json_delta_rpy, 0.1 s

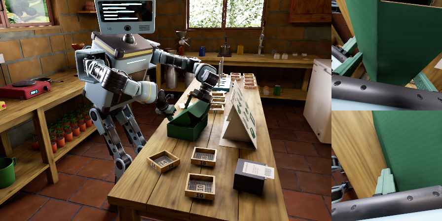R 434 -13 814, 18 45 -88, 98 4 22, 0. L 564 31 895, -21 -45 -87, 97 5 -26, 110. Base. Camera 1175 -1102 1406, -55 75 -37, 81 58 -2

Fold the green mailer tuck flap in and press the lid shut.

{"left": {"position": {"x": -5.8, "y": -0.6, "z": -3.4}, "grip": 0.95}}
